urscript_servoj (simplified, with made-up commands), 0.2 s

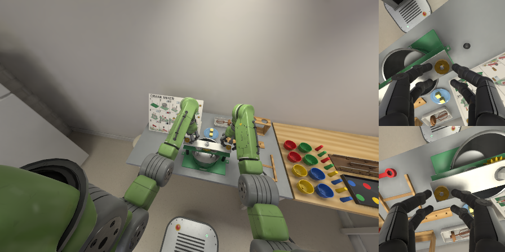R joints -8 5 66 37 127 139 60, 563 -126 188, -1 0 -100, 26 97 0, 38, tips 18 -27 147, 18 27 147, -18 26 146, -18 -26 146. L joints -9 4 68 36 53 -138 -61, 560 118 188, 0 0 -100, 54 84 -1, 38, tips 19 27 146, 18 -27 147, -18 -26 146, -18 26 147. Torso joints 821. Base. Camera 111 17 825, 64 14 -75, 22 -98 0
right: servoj([-0.1474, 0.0908, 1.1555, 0.6399, 2.2133, 2.4241, 1.0531])
right: rq_move(179)
right: set_thumb([0.018, -0.027, 0.147])
right: set_index([0.018, 0.027, 0.147])
right: set_middle([-0.018, 0.026, 0.146])
right: set_ring([-0.018, -0.026, 0.146])
left: servoj([-0.1624, 0.0674, 1.1842, 0.6323, 0.9225, -2.4112, -1.0572])
left: rq_move(179)
left: set_thumb([0.019, 0.027, 0.146])
left: set_index([0.018, -0.027, 0.147])
left: set_middle([-0.018, -0.026, 0.146])
left: set_ring([-0.018, 0.026, 0.147])
set_torso([0.821])
set_base([0.000, 0.000, 0.0000])

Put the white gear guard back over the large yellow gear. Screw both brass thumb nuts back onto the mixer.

right: servoj([-0.1645, 0.0726, 1.2132, 0.5787, 2.2540, 2.3656, 0.6404])
right: rq_move(180)
left: servoj([-0.1453, 0.0547, 1.2596, 0.5364, 0.8769, -2.3457, -0.6507])
left: rq_move(178)
left: set_middle([-0.018, -0.026, 0.147])
set_base([0.000, 0.000, 0.0002])
